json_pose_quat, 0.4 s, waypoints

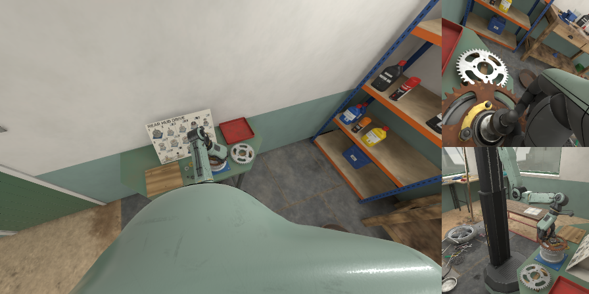R 546 -110 144, 3 8 -100, -34 -94 -9, 0, tips 22 42 129, 24 70 131, 8 52 89, -13 48 80. Base. Head -14 58. Camera 98 -16 993, 52 -13 -85, -24 -97 0
{"arm": {"position": [0.546, -0.110, 0.144], "rotation": [0.044, -0.984, 0.171, -0.008], "gripper": 0.000, "thumb": [0.022, 0.042, 0.129], "index": [0.024, 0.070, 0.131], "middle": [0.008, 0.052, 0.089], "ring": [-0.013, 0.048, 0.080]}, "base": [0.000, 0.000, 0.000], "head": [-0.243, 1.006]}

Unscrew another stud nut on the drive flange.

{"arm": {"position": [0.546, -0.112, 0.144], "rotation": [0.044, -0.997, 0.067, -0.003], "thumb": [0.023, 0.047, 0.126], "index": [0.025, 0.065, 0.128], "middle": [0.008, 0.052, 0.087], "ring": [-0.013, 0.048, 0.077]}}
